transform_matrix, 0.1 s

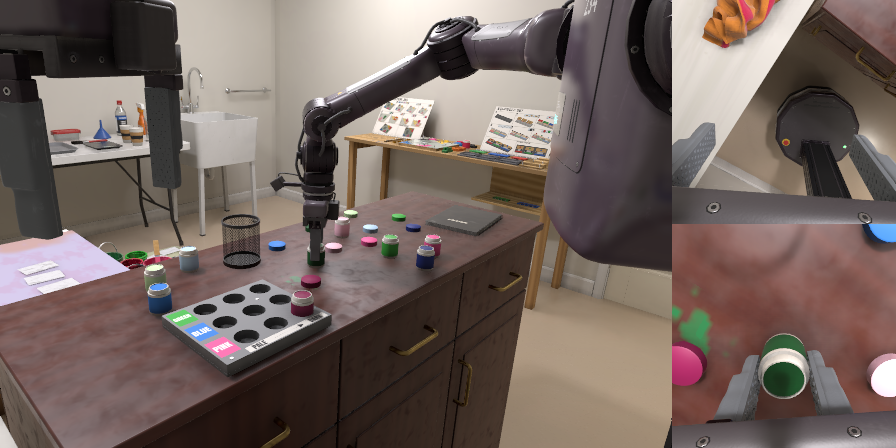R 513 -432 34, 0 1 -100, 17 -98 -1, 37. L 450 244 342, 0 0 -100, 0 -100 0, 110. Base. Camera 229 509 429, 24 -92 -32, -97 -26 3
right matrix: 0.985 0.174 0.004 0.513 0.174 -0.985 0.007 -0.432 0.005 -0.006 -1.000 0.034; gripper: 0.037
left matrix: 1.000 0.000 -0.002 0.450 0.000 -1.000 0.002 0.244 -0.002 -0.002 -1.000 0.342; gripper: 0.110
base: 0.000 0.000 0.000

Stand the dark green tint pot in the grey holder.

right matrix: 0.985 0.175 0.002 0.515 0.175 -0.985 0.006 -0.428 0.003 -0.005 -1.000 0.054; gripper: 0.000
left matrix: 1.000 0.000 -0.002 0.450 0.000 -1.000 0.000 0.244 -0.002 0.000 -1.000 0.342
